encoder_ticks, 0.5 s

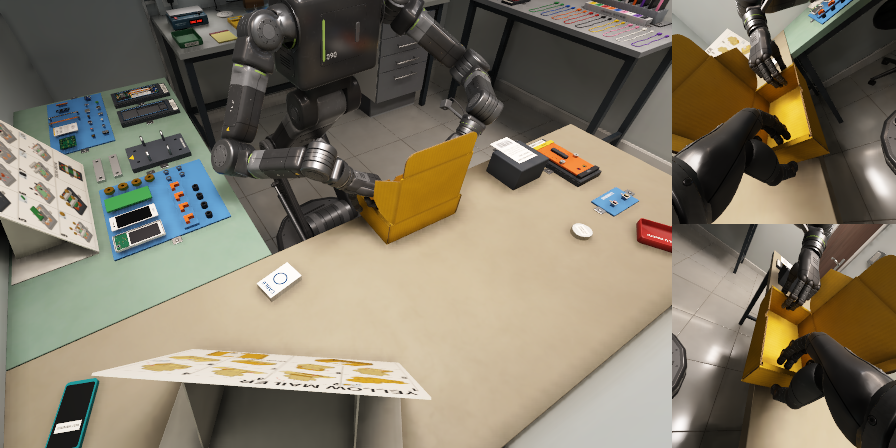R joints 21 34 -16 107 71 -79 -41, 428 -173 854, 5 13 -99, 37 92 14, 31, tips 15 23 124, 24 70 125, 6 70 125, -10 40 66, -21 39 59. L joints 52 34 -57 93 86 -62 -42, 459 49 856, 1 -13 -99, -11 99 -14, 35, tips 15 -22 124, 24 -72 125, 6 -71 125, -10 -40 66, -21 -39 60. Torso joints 302. Base. Camera 948 -649 1524, -56 40 -73, 58 81 -1
2288,2437,1871,3263,2851,1147,1586,31,15,23,124,24,70,125,6,70,125,-10,40,66,-21,39,59,2635,2430,1394,3103,3023,1340,1572,35,15,-22,124,24,-72,125,6,-71,125,-10,-40,66,-21,-39,60,302,0,0,2048

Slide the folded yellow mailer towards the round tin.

2287,2438,1872,3267,2851,1146,1588,23,15,29,124,24,64,125,6,63,125,-10,40,65,-22,39,58,2633,2434,1395,3109,3023,1340,1574,27,15,-28,124,24,-66,125,6,-65,125,-10,-40,66,-21,-39,60,302,0,0,2048
